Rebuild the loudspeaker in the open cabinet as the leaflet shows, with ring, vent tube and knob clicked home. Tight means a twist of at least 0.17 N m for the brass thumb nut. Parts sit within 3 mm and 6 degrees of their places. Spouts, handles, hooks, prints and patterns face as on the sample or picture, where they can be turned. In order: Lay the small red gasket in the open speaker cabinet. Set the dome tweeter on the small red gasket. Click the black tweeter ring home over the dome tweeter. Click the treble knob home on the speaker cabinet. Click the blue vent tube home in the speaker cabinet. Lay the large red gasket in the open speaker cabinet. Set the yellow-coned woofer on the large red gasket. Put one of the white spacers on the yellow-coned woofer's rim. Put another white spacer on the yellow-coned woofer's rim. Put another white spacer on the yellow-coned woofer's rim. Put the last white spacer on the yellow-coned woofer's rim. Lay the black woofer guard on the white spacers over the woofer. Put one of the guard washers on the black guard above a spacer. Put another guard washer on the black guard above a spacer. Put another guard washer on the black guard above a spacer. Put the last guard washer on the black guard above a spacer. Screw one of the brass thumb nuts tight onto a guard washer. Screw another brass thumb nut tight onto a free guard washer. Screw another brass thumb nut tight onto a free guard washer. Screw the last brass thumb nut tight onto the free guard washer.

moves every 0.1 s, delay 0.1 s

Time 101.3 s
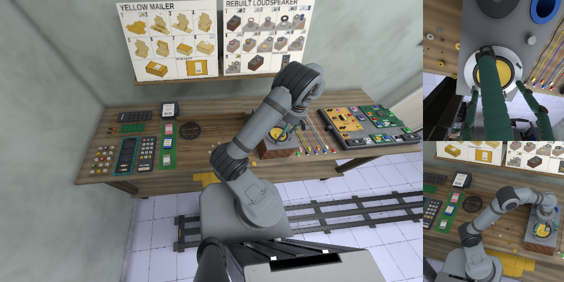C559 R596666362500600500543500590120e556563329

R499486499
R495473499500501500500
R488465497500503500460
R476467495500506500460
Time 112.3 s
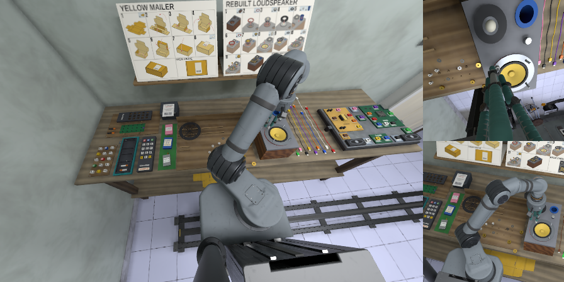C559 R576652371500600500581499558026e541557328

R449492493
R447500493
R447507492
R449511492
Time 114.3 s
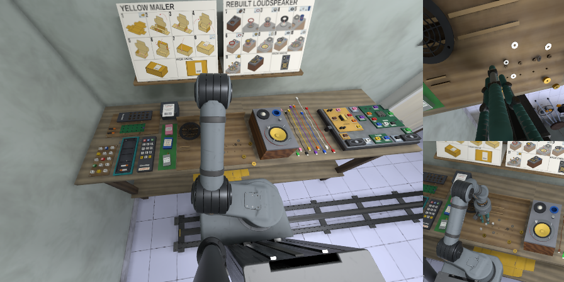C559 R504686360500600500581500558026e503566325

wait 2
R500506499
R500513499
R500517499
R500517500
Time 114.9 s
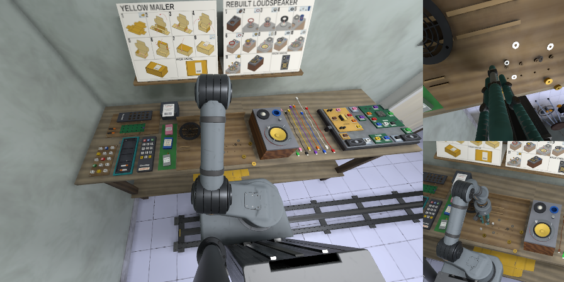C559 R504690360500600500582500558026e503569327

R500515500
R500511500
R500506500
hold
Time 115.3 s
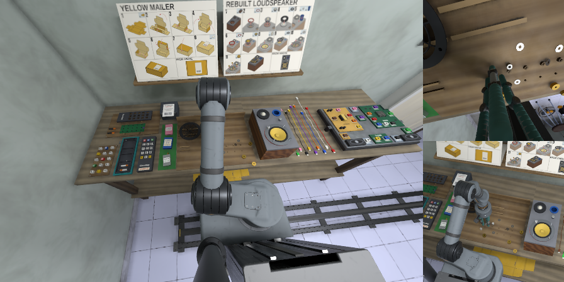C559 R504696360500600500581500558026e503572329

hold
R500499500500500500481
hold
hold
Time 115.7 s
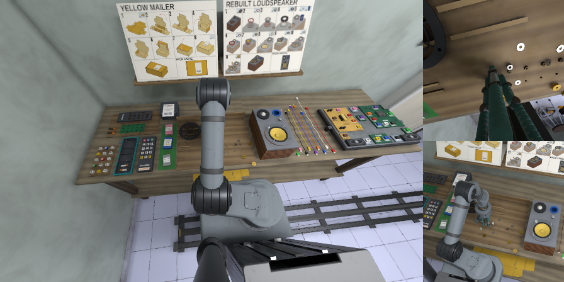C559 R504696360500600500581500558022e503572329

hold
hold
hold
hold
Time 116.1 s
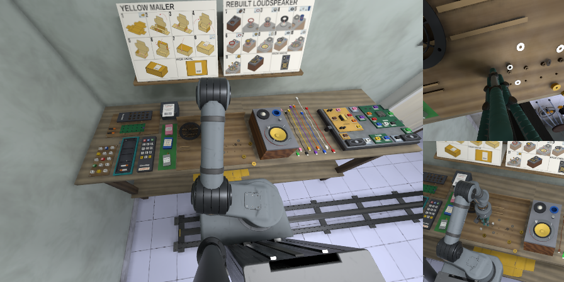C559 R504696360500600500581500558013e503572329

hold
hold
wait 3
R501494500
R503486501
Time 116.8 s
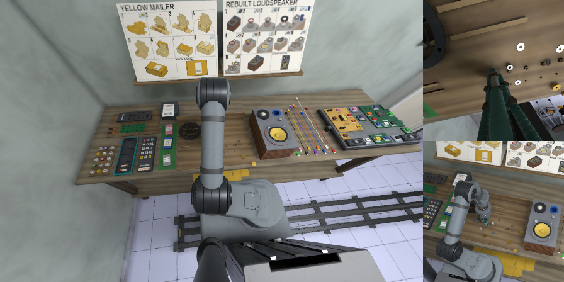C559 R504696360500600500581500558012e503572329

R509474502
R517465502e509479483
R528461503
R537462505
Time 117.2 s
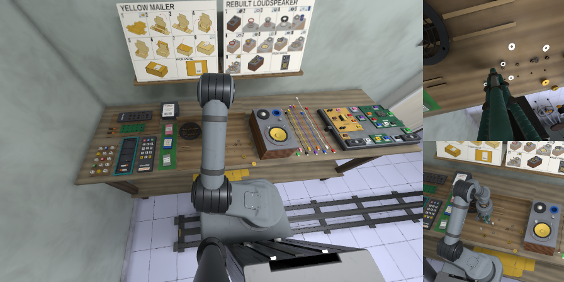C559 R509684361500600500581500558012e507563322

R543466507
R546469507
R547472506
R549474507
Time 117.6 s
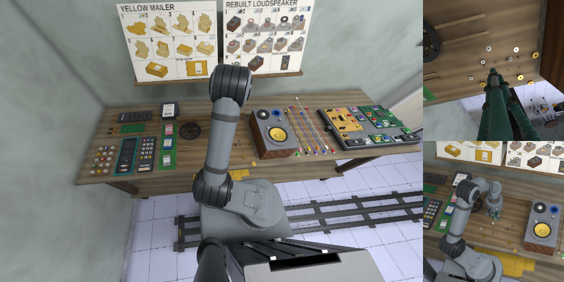C559 R527669363500600500581500558012e517557320

R550476508
R550478507
R550479507
R551480507
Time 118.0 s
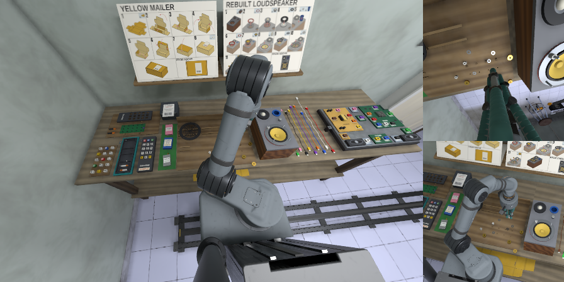C559 R546660366500600500581500558012e524555321

R552482508e526504508
R552484508
R553486507
R553488508
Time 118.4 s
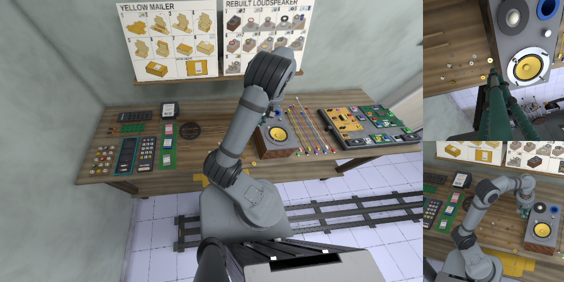C559 R571650370500600499581500558012e540556327

R554490508
R553493508
R550499507
R543505506
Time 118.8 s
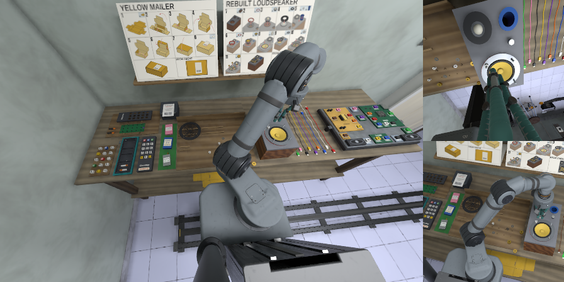C559 R594646373500600499581501558012e556560334

R530511504
R517514502
R506513501
R502510501
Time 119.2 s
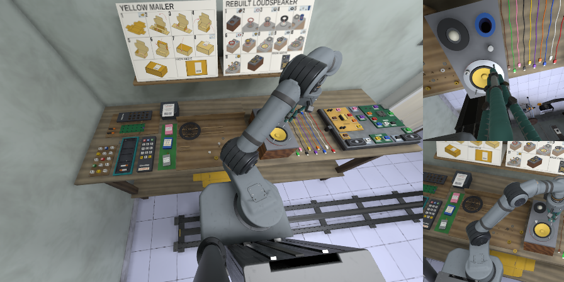C559 R605650374500600499581501558012e563563336

R500508500
R500507500
hold
hold
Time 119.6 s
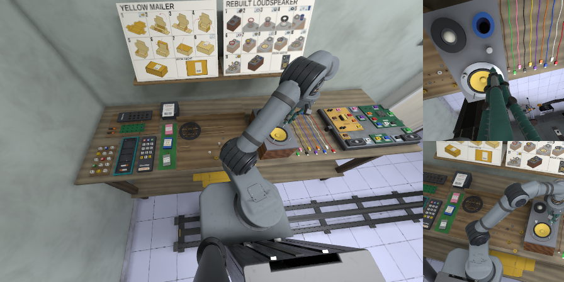C559 R606654374500600500581500558012e564565337

hold
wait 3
R500501500
R500503500
R500505500
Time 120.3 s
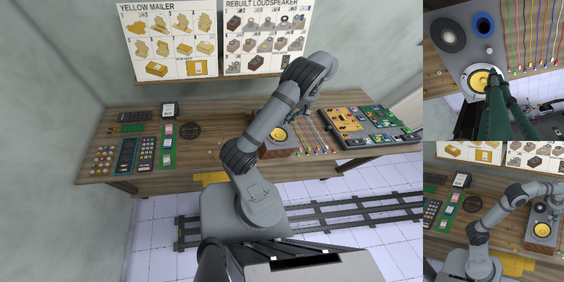C559 R606655374500600500581500558012e564565337

R500506500
R500506500e500505501
R500505500e500505501
R500505500e499504500
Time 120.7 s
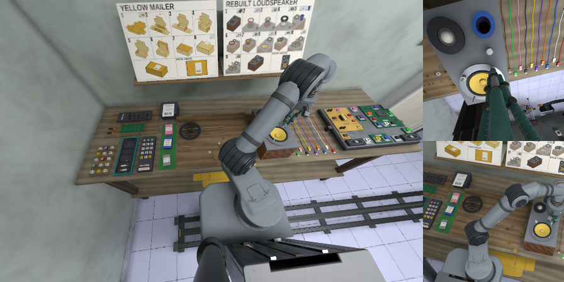C559 R606657374500600500581500558012e564567337

R500505500
R500505500
R500505500
R500506500
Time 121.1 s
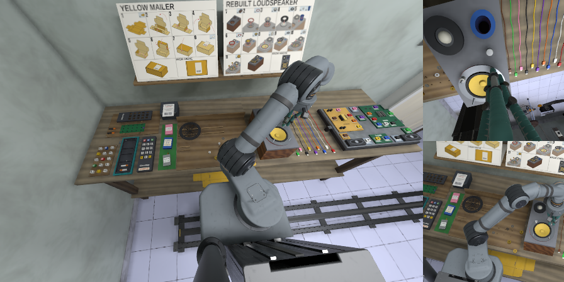C559 R606660374500600500581500558012e564568337

R500505500
R500505500
R500506500
R499506500
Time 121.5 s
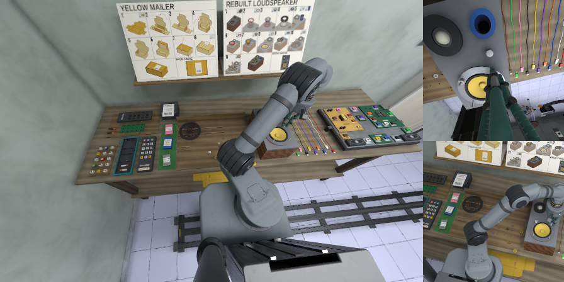C559 R606662374500600500581500558012e565568338

R500505500
R500503500
hold
hold
R500500500
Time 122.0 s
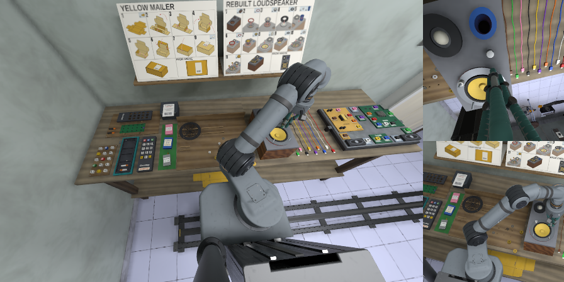C559 R606663375500600500581500558012e565569338

hold
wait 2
R500500500500500500511
hold
hold
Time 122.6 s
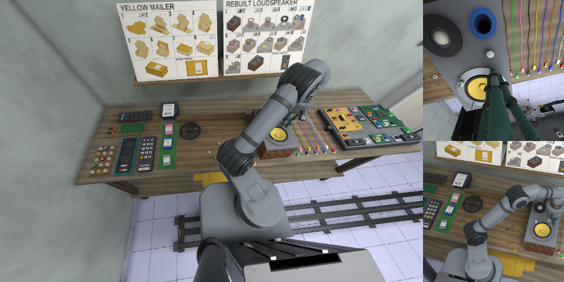C559 R606663375500600500581500558017e565569338

hold
hold
hold
R500495500
R499487499
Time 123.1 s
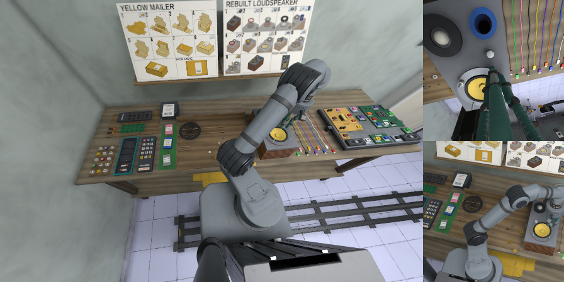C559 R606663375500600500581500558023e565569338

R493476498
R483468496500500501503
R468470493
R456478490
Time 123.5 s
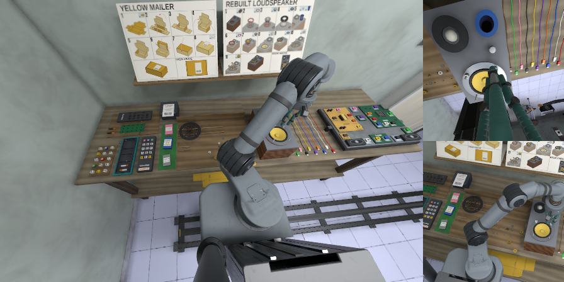C559 R601652373500600500581500558026e557561334

R449488488
R447496487
R446503487
R447506487499500500500
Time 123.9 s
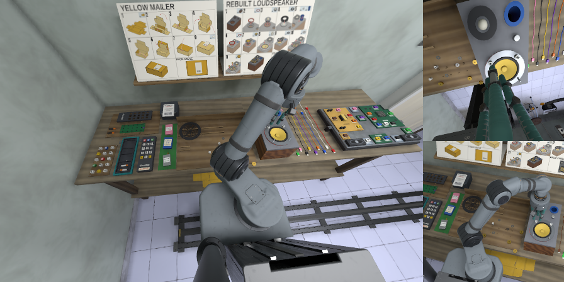C559 R579648368500600501581500558026e541554325

R447510488
R447512488
R448514487e470498484
R448516487e472499485
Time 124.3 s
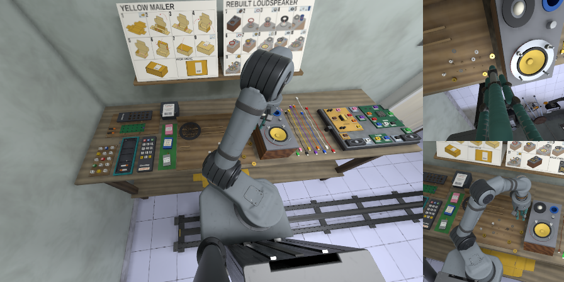C559 R556652363500600500581500558026e526552318

R449517488e475499488
R449519489e475500489
R451520489e477502492
R451522488e478503494
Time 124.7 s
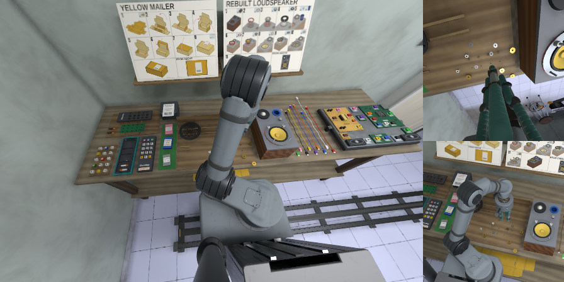C559 R534660357500600500582500558026e516552313

R451524488e478506497
R453526488e478508498
R455528489
R458530490
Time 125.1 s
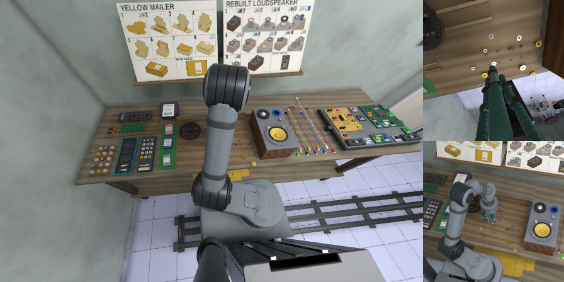C559 R513671352500600499582500558026e507556313

R466530492
R475528494
R486521497
R492513498
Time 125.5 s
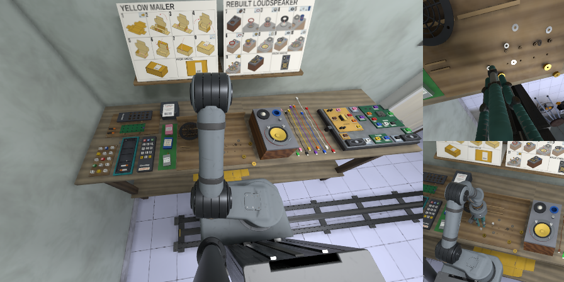C559 R500684349500600499582500558026e500562317

R497506499
hold
hold
hold
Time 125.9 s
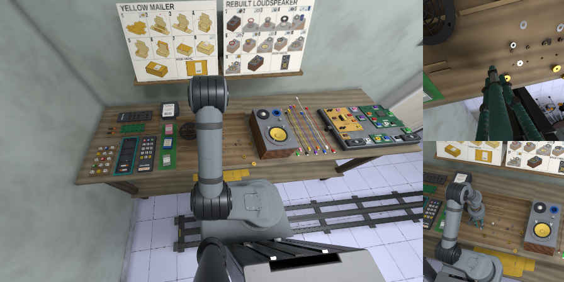C559 R499686349500600500582500558026e500563318

hold
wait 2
R500506500
R500513500
R500517501
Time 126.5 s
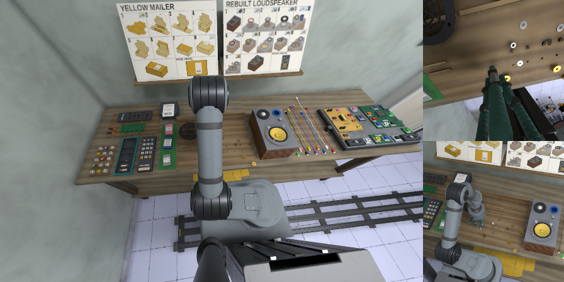C559 R499688349500600499582500558026e500565319

R500517501
R500515500
R500511499
R500506499
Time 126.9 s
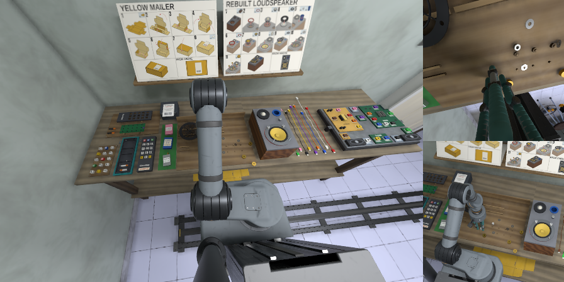C559 R499694349500600499581500558026e500568322

hold
hold
R500500500500500500481
hold
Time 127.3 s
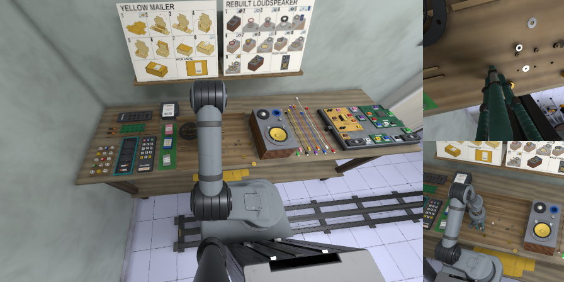C559 R499696349500600500582500558025e500569323

hold
hold
hold
hold
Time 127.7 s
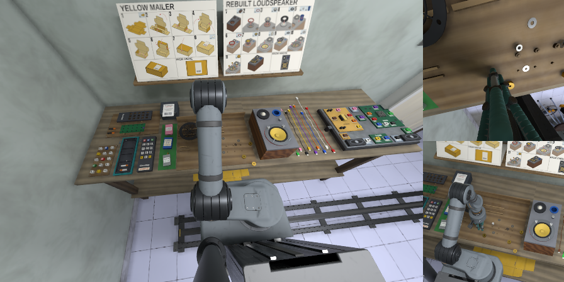C559 R499696349500600500581500558013e500569323

hold
hold
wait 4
R501494500
R503486500
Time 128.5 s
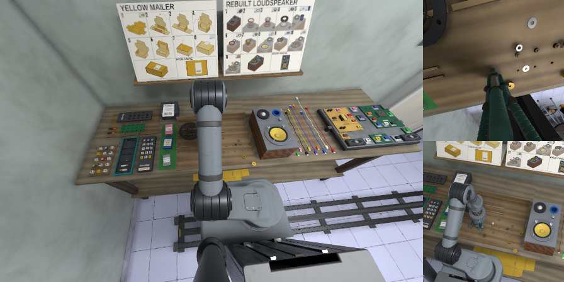C559 R499696349500600500582500558012e500569323

R511475500
R519466500
R529462501e516475480
R536462501e518478480
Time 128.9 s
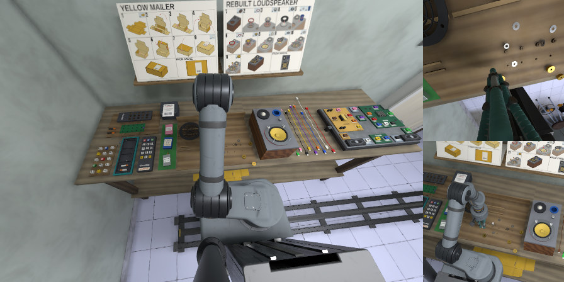C559 R507681349500600500581500558012e505559316

R541464501
R543466500
R545468501
R546470501
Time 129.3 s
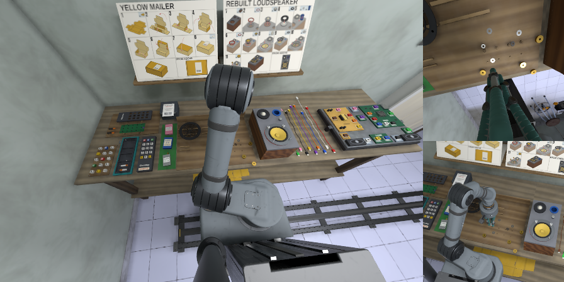C559 R522668349499600500581500558012e511553310

R547472501
R549473501
R549475500
R550476500
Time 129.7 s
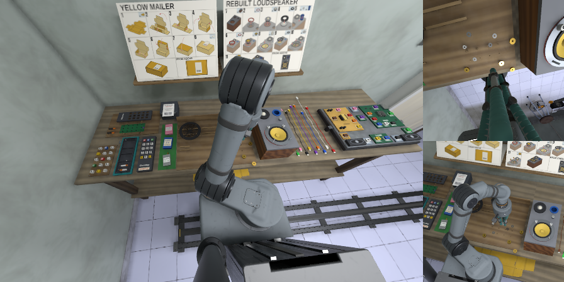C559 R545654349500600500581500558012e520548307

R551478501
R552480501
R553485501
R553490501
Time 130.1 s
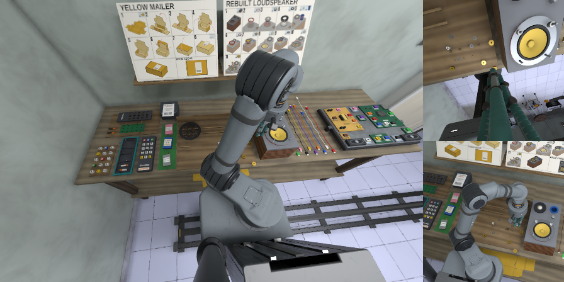C559 R567645350500600500581500558012e530548311

R548500501e529510512
R540509501
R525516500
R513519500
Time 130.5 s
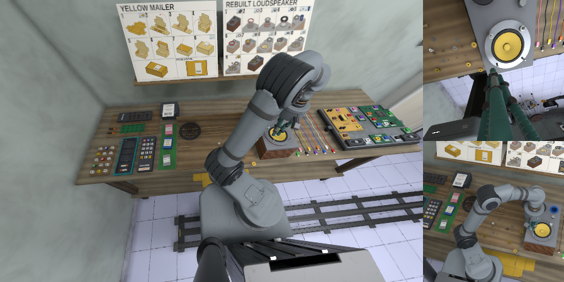C559 R584648350499600499581501558012e542553317

R505516500
R501511500
R500507500
R500506500
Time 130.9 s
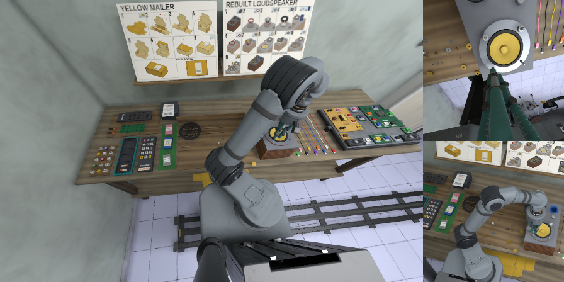C559 R586654350500600500581500558012e544554318

R500504500
hold
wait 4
R500501500
R500503500
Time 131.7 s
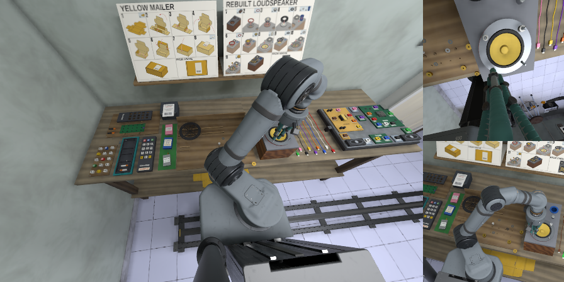C559 R586655350500600500581500558012e544555318

R500505500
R500505500
R500505500
R500505499
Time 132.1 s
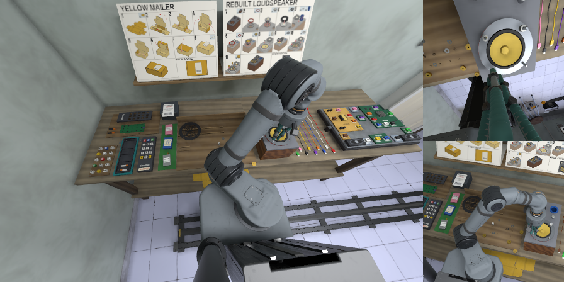C559 R586657350500600499581500558012e545555318

R501506499
R500500500
hold
hold
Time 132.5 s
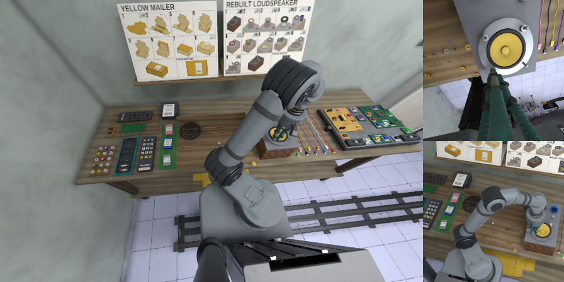C559 R586657350500600500581500558012e545555318

hold
hold
hold
R501498500
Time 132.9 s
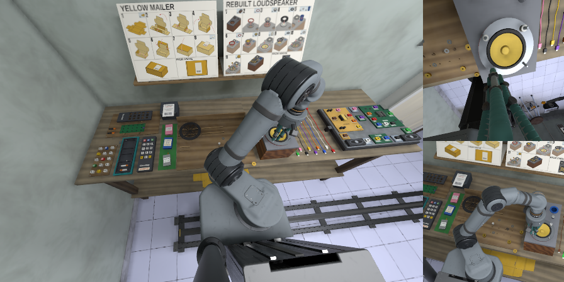C559 R586657350500600500581500558012e545555318

R501496500
R500496500
hold
hold
